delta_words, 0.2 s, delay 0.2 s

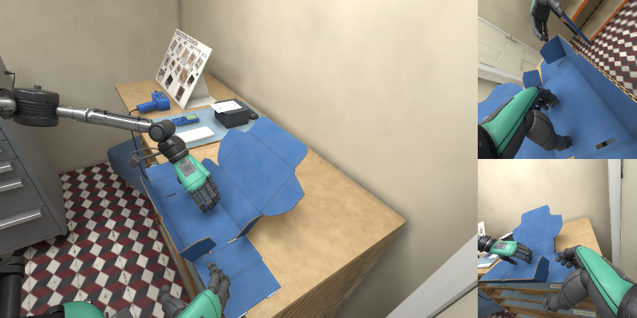R -58 487 237, -31 54 79, 90 -10 42, 78, tips 15 0 124, 21 93 125, 4 93 125, -13 93 122, -28 94 107. L -76 548 504, 24 96 16, -60 2 80, 70, tips 15 -4 125, 21 -89 125, 4 -89 126, -12 -90 122, -28 -92 108. Base. Camera 1366, 5 61 79, 100 -7 0

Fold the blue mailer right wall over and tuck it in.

R right 6 down 65 near 57 tipaway 13 cw 2 tipleft 10 open 8t500496500i500504500m500505500r500505500l500504498 L left 2 down 16 away 2 tipnear 1 close 15t508496501i501502501m500500500r500500500l500500500 B500500500
